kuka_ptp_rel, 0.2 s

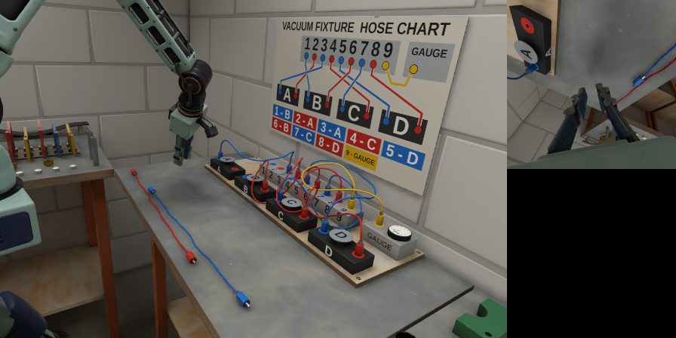R joints -18 34 -23 112 64 47 11, 527 130 942, 16 48 -86, -85 -37 -36, 23. Torso joints 384. Base. Camera -4 -705 1287, 66 66 -36, 72 -69 6

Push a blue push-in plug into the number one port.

PTP_REL {A1 5.98, A2 2.08, A3 1.73, A4 2.20, A5 4.77, A6 6.47, A7 -0.98}
